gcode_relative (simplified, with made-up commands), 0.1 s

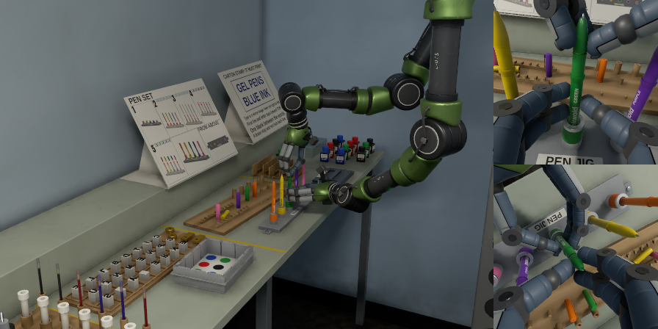R 517 44 988, 12 27 -95, 36 88 30, 0, tips 0 -9 145, 12 10 147, -12 4 145. L 508 47 924, 98 -1 -18, -1 -100 0, 7, tips 0 12 146, 12 -12 147, -12 -12 146. Base. Camera -114 1621 1545, 42 -85 -30, -90 -44 0

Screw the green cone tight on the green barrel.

T1 G91 G1 X-1.7 Y0.2 Z-0.2 A0.2 B-0.1 C-12.4 S0.0
T2 G91 G1 X0.0 Y0.0 Z0.0 A0.0 B0.0 C0.0 S0.0
